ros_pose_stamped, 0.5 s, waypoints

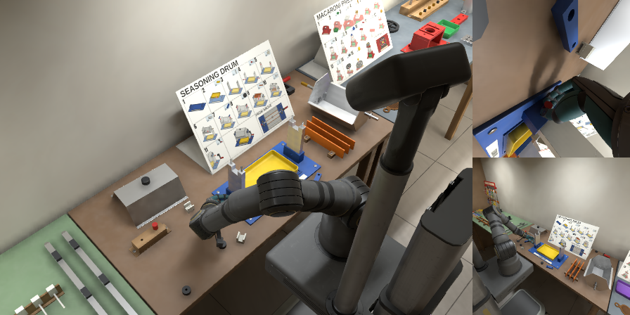R 396 100 32, -10 -93 -36, 94 3 -34, 8, tips 13 29 104, 20 50 106, 5 50 105. Base. Camera -234 685 1116, 50 -48 -72, -70 -71 -1
pose: {position: {x: 0.3964, y: 0.1005, z: 0.0323}, orientation: {x: 0.501, y: 0.655, z: -0.484, w: 0.292}}
gripper: {position: 0.0084}
thumb: {thumb_x: 0.0131, thumb_y: 0.0289, thumb_z: 0.1043}
index: {index_x: 0.0197, index_y: 0.0495, index_z: 0.1059}
middle: {middle_x: 0.0049, middle_y: 0.0504, middle_z: 0.1047}
base: {forward: 0.0000, left: 0.0000, turn_left: 0.000}

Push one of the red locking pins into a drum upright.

pose: {position: {x: 0.3965, y: 0.0988, z: 0.0321}, orientation: {x: 0.501, y: 0.654, z: -0.485, w: 0.292}}
gripper: {position: 0.0141}
thumb: {thumb_x: 0.0131, thumb_y: 0.0257, thumb_z: 0.1045}
index: {index_x: 0.0200, index_y: 0.0531, index_z: 0.1059}
middle: {middle_x: 0.0051, middle_y: 0.0535, middle_z: 0.1052}
base: {forward: 0.0000, left: -0.0002, turn_left: 0.000}
